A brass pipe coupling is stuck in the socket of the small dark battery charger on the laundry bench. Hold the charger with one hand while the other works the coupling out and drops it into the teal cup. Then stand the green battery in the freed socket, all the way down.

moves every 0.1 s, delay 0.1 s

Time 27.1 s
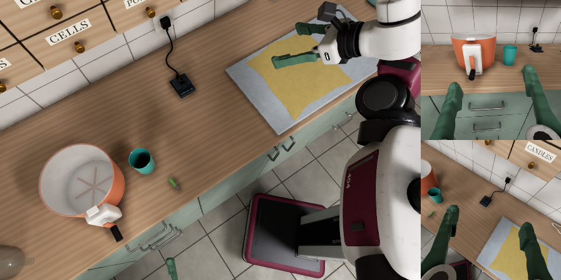C569 R543630353433561542555503583100e619596374 L460707232451514586582474551100e546696186

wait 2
R501502498500499498500
R502505496499497494500
R502507493498495490500
R502509490497492487500
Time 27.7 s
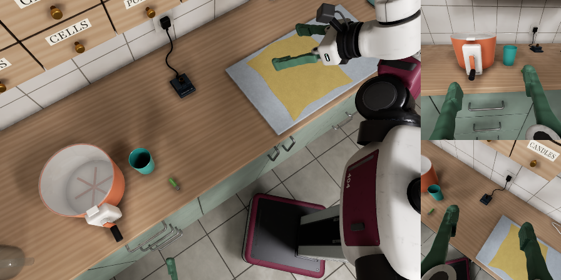C569 R543631352435564541554501584100e619595374 L460707232451514586582474551100e546696186

R503511487496490485500
R503511483494487484500
R502508481492485484500
R499505478490483484500
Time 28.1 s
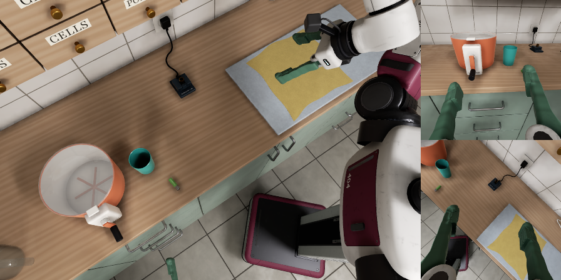C569 R544636346447581524537496593100e617592372 L460707232451514586582474551100e546696186

R495502477488481486500
R491497476487480490500
R485492478485480494500
R478488481485481497500
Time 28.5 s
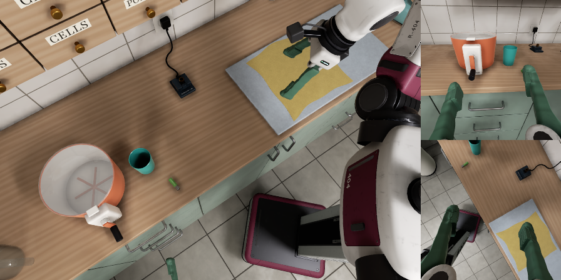C569 R542636337460592499513507599100e615588370 L460707232451514586582474551100e546696186

R471485487485483502500
R464483493486485507500
R459482500488487511500
R455483509491490514500
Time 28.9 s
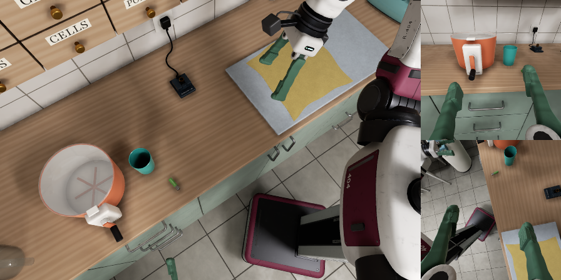C569 R530630331463587469487528595100e608584367 L460707232451514586582474551100e546696186

R452485517494493516500
R452487525497496518500
R454490530500499518500
R457493534503500517500
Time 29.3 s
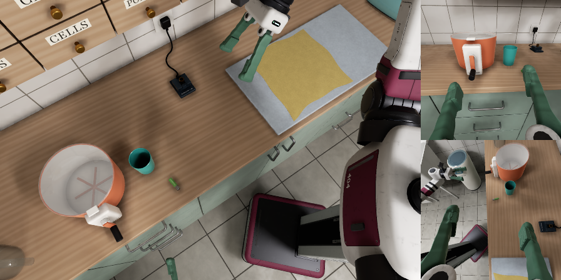C569 R507623339447572455467531589100e596582366 L459707232451514586582474551100e546696186

R462496536506501516500
R467499537508503514500
R472500535508504512500
R477501531508503510500
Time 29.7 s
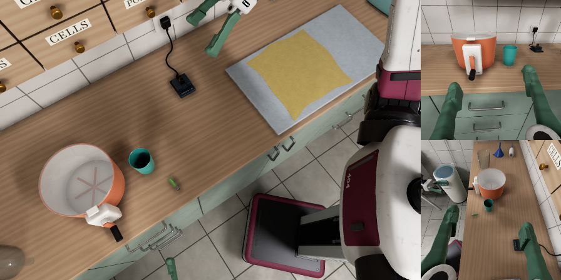C569 R492621354433564461464518591100e590582366 L459707232451514586582474551100e546696186

R483502527508503507500
R487502521507503505500
R491501514505502504500
R496501507
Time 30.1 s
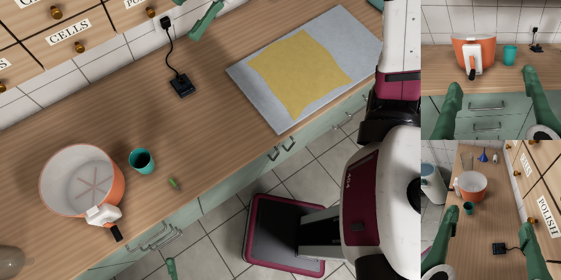C569 R484622367425559471466503594100e584583365 L459707232451514586582474551100e546696186

R499500503
hold
hold
L501493511502502496500
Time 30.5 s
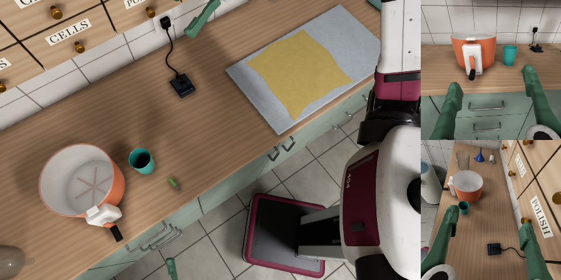C569 R483622368424559472467501594100e584584365 L460707232451514586582474551100e546696186

L501485522504503492493
L502479531505504489500
L503475537505505487486
L503473540505505486500
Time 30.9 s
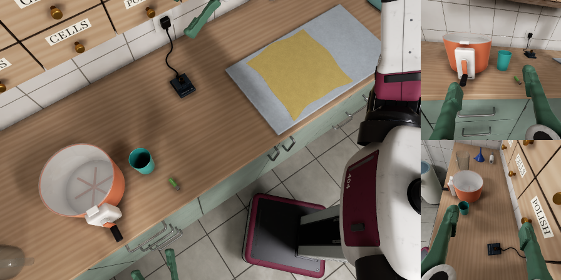C569 R483622368424559473467501594100e584584365 L460700243457515589580460545095e542695189

L504471541506505485488
L505471540506505485500
L506471540506504485491
L506470540506504485500
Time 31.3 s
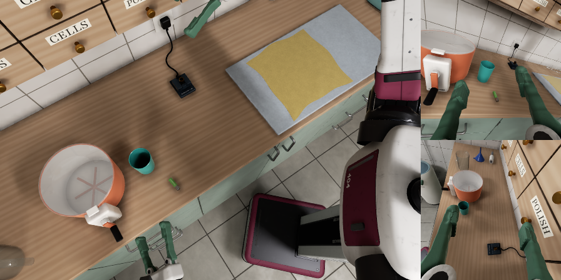C569 R483622368424559473467501594100e584584365 L462687261467516593571440535078e535694197

L507469540505504485491
L508470539505504485500
L508470539505503485490
L508470538504503485500
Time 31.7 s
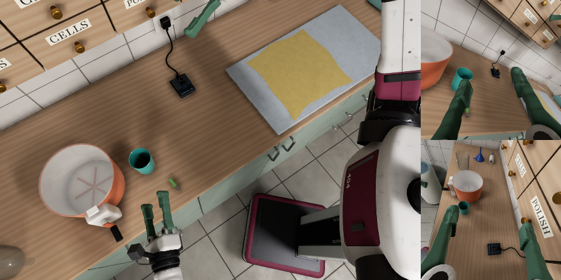C569 R483622368424559473467501594100e584584365 L465675277475515596559424527066e529692206

L509469538504503485490
L510469538504502484500
L510469538504502484491
L511469537504502485500
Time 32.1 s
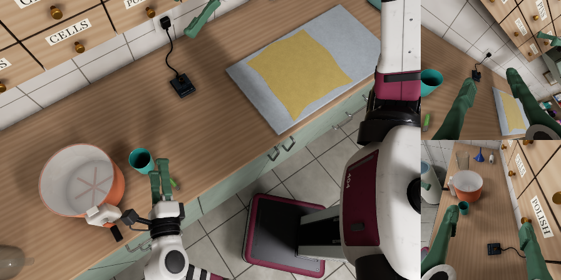C569 R483622368424559473467501594100e584584365 L469660296483514597538409520051e521685221

L511470537504502485491
L511470535503501486500
L512471533503501487490
L511474529503501488500
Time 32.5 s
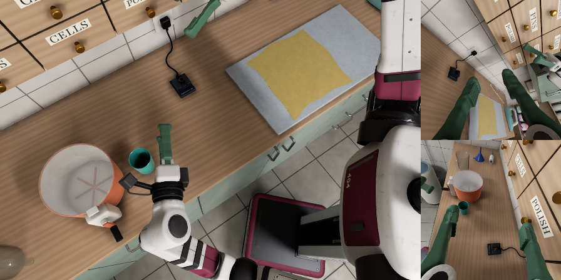C569 R483622368424559473467501594100e584584365 L474647313488512599517402514037e517678234

L510478525502501489490
L509482521502500491500
L507485516502500493500
L503492508501500496500
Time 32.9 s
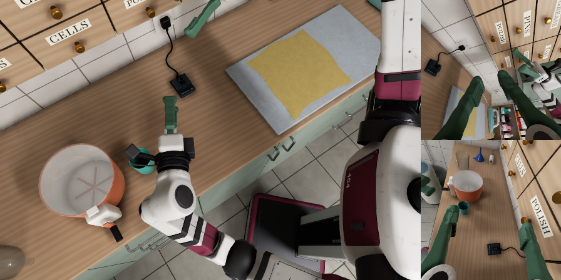C569 R483622368424559473467501594100e584584365 L478638324491510599501401511025e516672242

L501497502
hold
hold
hold
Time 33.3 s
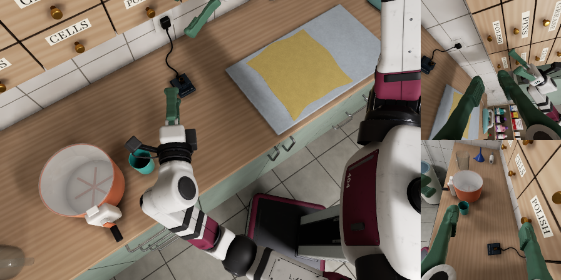C569 R483622368424559473467501594100e584584365 L479636325491510599499401510025e516672242

hold
L500501500
R500504500e501504500 L500504500e500504500
R500508500e501509500 L500509500e500508500
R500513500e501514500 L500513500e499513500
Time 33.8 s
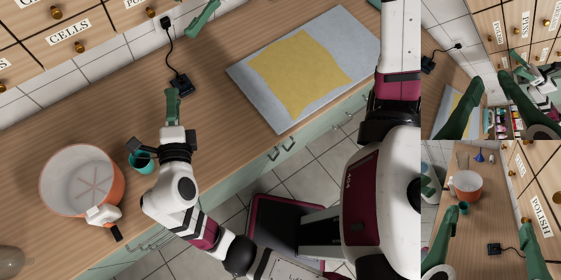C569 R483623368424559473467501594100e584584365 L479637325491510599499401510025e516672242

R500517500e501517500 L500517500e499517500
R500520500e501520500 L500520500e500520500
R500523500e501521500 L500524500e501522500
R500526499e500521501 L500526500e502524500
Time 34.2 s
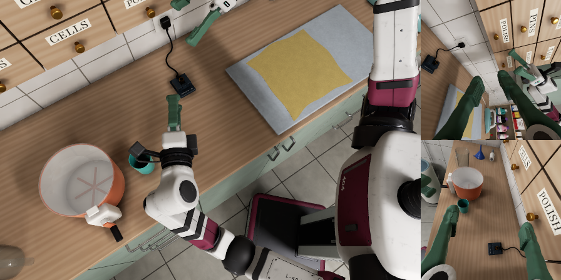C569 R483631368424559473467501594100e584592366 L479645325491510599499401510025e516680242

R500523499e500520500 L500522499e501521500
R500520500e501519500 L500519499e500519500
R500517500e501519500 L500517500e499518500
R500518499e501520500 L500518500e499519500
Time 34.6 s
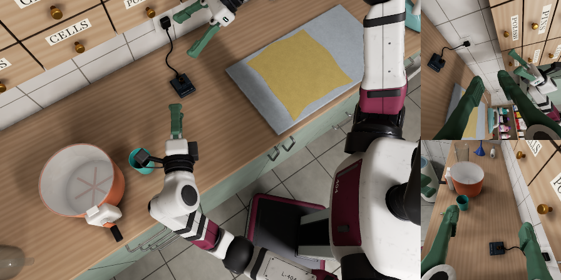C569 R483642368424559473467501594100e584603366 L479656325491510599499401510025e517692242

R500520499e501520500 L501520500e500520500
R500520500e501520500 L500520500e500520500
R500520500e501520500 L500520500e500520500
R500519500e501520500 L500519500e499519500
